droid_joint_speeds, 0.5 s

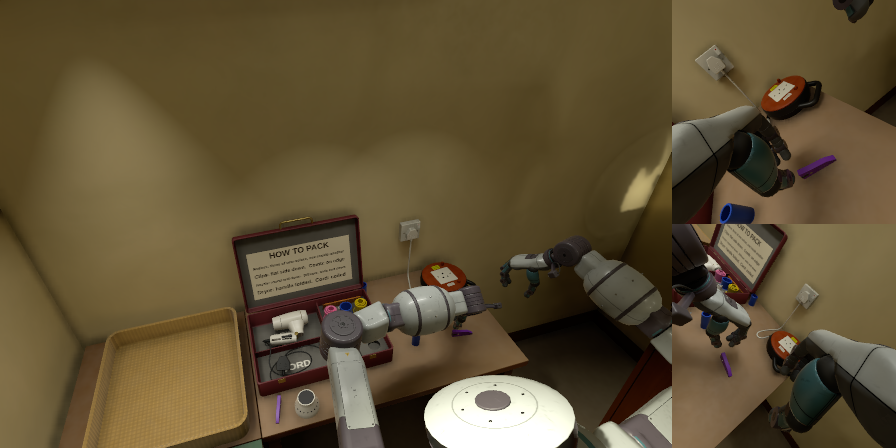R joints 122 83 -70 100 97 -68 -9, 709 -519 227, 1 0 -100, 90 44 1, 58, tips 22 19 153, 30 97 155, 5 97 155. L joints 130 -1 -96 87 57 -79 85, 740 -311 88, 0 0 -100, -99 15 0, 17, tips 22 -39 154, 30 -77 154, 5 -77 155. Torso joints 275. Base. Camera -149 355 1249, 80 -20 -57, -27 -96 -3

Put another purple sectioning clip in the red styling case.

[0.00, 0.00, 0.00, 0.01, 0.00, 0.00, 0.00, 0.52, 0.000, 0.000, 0.000, 0.000, 0.000, 0.000, 0.000, 0.000, 0.000, -0.28, -0.09, 0.10, -0.11, -0.28, -0.07, -0.07, 0.78, 0.000, 0.004, 0.000, 0.000, -0.004, 0.000, 0.000, -0.004, 0.000, 0.003, 0.000, -0.001, -0.001]
